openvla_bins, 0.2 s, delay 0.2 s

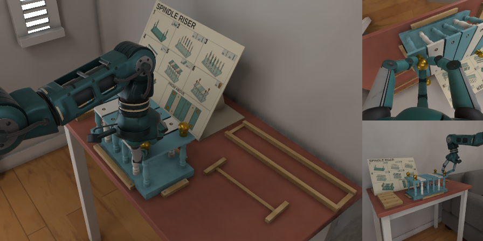R -84 52 897, 5 42 91, 12 -90 41, 23, tips 0 -20 152, 17 10 152, -16 9 152. Base. Camera 763, 1 -78 -62

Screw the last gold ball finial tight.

128 128 128 127 197 183 14 128 128 128 128 128 128 128 128 128 128 128 128
